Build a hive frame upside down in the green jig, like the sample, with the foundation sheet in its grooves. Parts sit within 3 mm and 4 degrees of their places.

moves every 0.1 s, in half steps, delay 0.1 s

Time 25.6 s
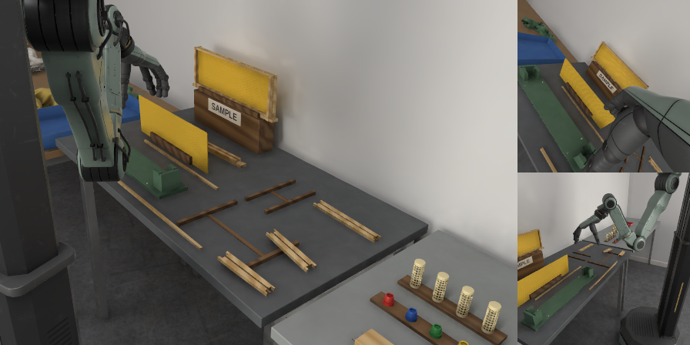C527 R420623598500600500549500587115t519487648i527625649m505626650r484626645e416633516

hold
R503500505
R509500516
R514500522
R516500525
R510500519
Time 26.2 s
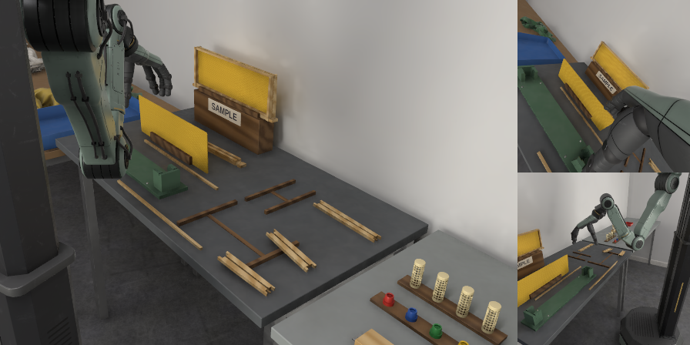C527 R422623603500600500549500587115t519487648i527625649m505626650r484626645e417631519

R504500507
hold
hold
hold
B500500499
B500500496
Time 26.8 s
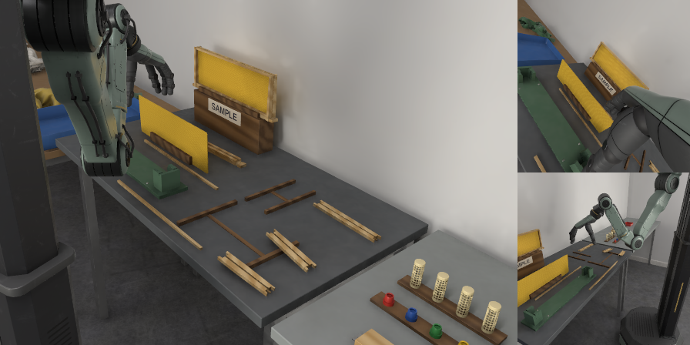C527 R423623604500600500549500587115t519487648i527625649m505626650r484626645e417631519

B500500491
B500500486
B500500482
B500500478
R503500501 B500500473
